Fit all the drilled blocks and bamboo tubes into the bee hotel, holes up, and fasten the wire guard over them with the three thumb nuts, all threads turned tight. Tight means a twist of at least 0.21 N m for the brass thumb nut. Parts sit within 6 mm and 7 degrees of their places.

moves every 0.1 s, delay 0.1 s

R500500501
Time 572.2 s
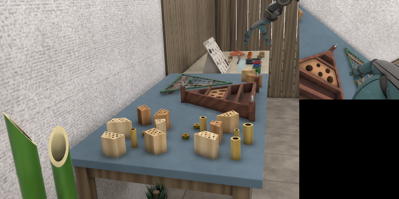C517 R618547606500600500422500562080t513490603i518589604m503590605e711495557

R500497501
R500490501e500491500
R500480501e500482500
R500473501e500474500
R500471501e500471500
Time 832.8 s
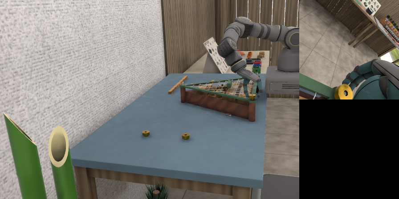C517 R599593559499600500576500435027t513519604i520559605m506559605e612531643

Ri500504500
Ri500503500m499504500
hold
R504500498
R510502494500500499500
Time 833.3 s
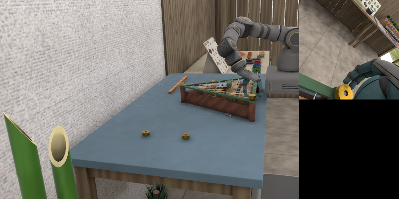C517 R599593559499600500576500435037t513514604i520564605m505565605e611531643

R515502495
R517502499
R518501503
R519500502t502506500
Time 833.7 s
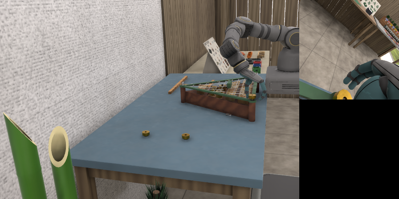C517 R602593557500600500576500435043t511509605i520564605m505565605e612531643

R518500497t502509500
R515499491t501511500
R509499486t500512499
R503499483t498511499
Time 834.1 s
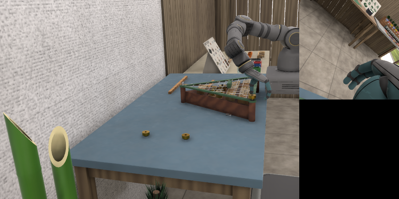C517 R607594557500600500576500435042t515509605i520564605m505565605e612530644

R495499483t496508499
R488499485t494504499
R484500491t493500500
R482500498t494496500
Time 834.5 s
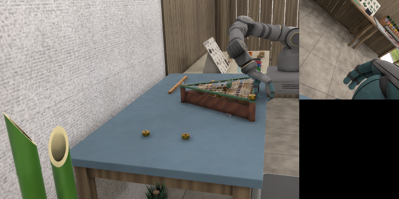C517 R608593552500600500576500435029t516522604i520564605m505565605e612531639

R483500505t495493501
R486500511t497491501
R491500516t499488501
R497501519t501487501
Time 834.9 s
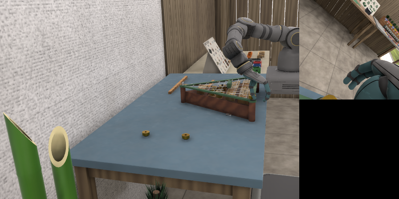C517 R603593551500600500576500435029t509523603i520564605m505565605e612532637

R504500520t504488501
R511500518t508491501
R516499512t511496501
R518499505t511502501
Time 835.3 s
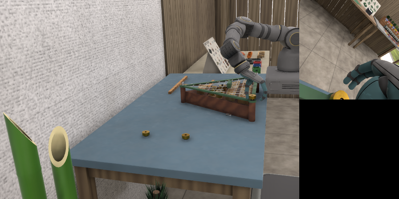C517 R603594556500600500576500435044t505507604i520564605m505565605e612531642

R517499498t509506501
R513499492t504508500
R508499487t501509500
R502499484t499507500
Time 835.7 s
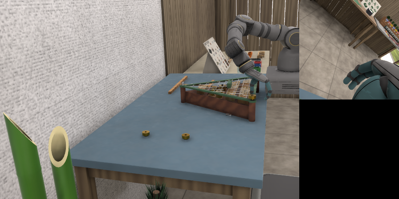C517 R608594557500600500576500435043t518508605i520564605m505565605e612529643

R495499484t497506500
R489499486t495505500
R484500491t493503500
R481501498t491499500
